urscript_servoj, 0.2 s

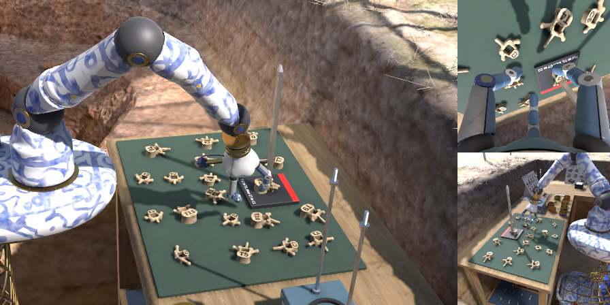R joints 45 45 41 111 -26 24 -40, 541 -39 90, 23 24 -94, 65 69 33, 61, tips 0 -30 147, 37 21 146, -37 21 146. Torso joints 575. Base. Camera 47 -1475 1110, 25 82 -52, 96 -26 6
servoj([0.7887, 0.7858, 0.7121, 1.9355, -0.4516, 0.4254, -0.6959])
rq_move(145)
set_thumb([0.000, -0.030, 0.147])
set_index([0.037, 0.021, 0.146])
set_middle([-0.037, 0.021, 0.146])
set_torso([0.575])
set_base([0.000, 0.000, 0.0000])

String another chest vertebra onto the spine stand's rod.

servoj([0.9308, 0.8367, 0.8328, 1.9197, -0.4926, 0.5466, -0.9224])
rq_move(144)
set_thumb([0.000, -0.030, 0.148])
set_torso([0.574])
set_base([0.000, 0.000, -0.0002])
